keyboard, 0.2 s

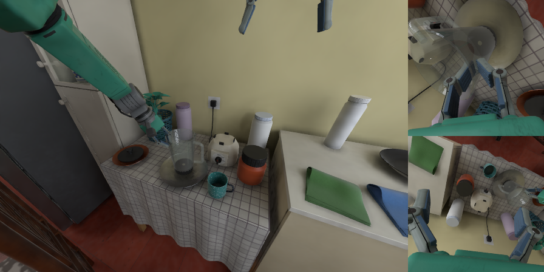R 141 -31 317, 0 100 0, -97 0 25, 116. L -150 320 466, 40 90 16, -74 42 -52, 5. Camera 1255, 0 52 85, 100 0 0

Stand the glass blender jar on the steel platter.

L> f5 s1 x5
